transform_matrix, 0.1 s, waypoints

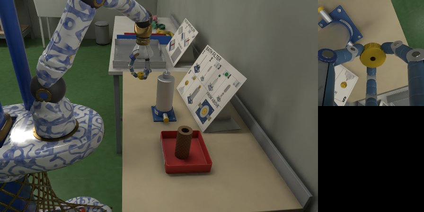R 409 248 196, 0 1 -100, -42 91 1, 34, tips 0 -22 146, 23 14 146, -22 14 146. Base. Camera 271 -787 691, 18 82 -54, 98 -18 6
matrix: -0.906 -0.423 0.004 0.409 -0.423 0.906 0.011 0.248 -0.008 0.008 -1.000 0.196; gripper: 0.034; thumb: 0.000 -0.022 0.146; index: 0.023 0.014 0.146; middle: -0.022 0.014 0.146
base: 0.000 0.000 0.000

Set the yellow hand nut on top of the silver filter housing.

matrix: -0.629 -0.777 -0.001 0.428 -0.777 0.629 0.007 0.241 -0.005 0.005 -1.000 0.222; gripper: 0.019; thumb: 0.000 0.008 0.129; index: -0.013 -0.007 0.120; middle: 0.015 -0.010 0.118
base: 0.000 -0.001 0.000
